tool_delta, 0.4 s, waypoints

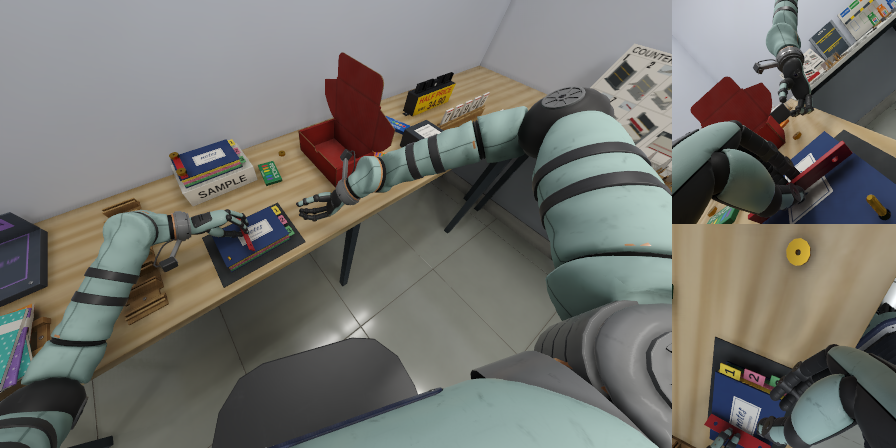R -69 452 357, -99 11 -10, 11 99 1, 18, tips 13 24 105, 18 54 106, 4 54 106. L -223 491 306, 46 87 16, -71 47 -52, 3, tips 12 -32 104, 18 -48 106, 3 -49 105. Base. Camera 545, 3 82 57, 100 -4 0

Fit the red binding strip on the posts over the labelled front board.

R500500500500500500501t500500500i500500500m500499500 L505511492449486498517t501511500i500490500m500491500 B500500500
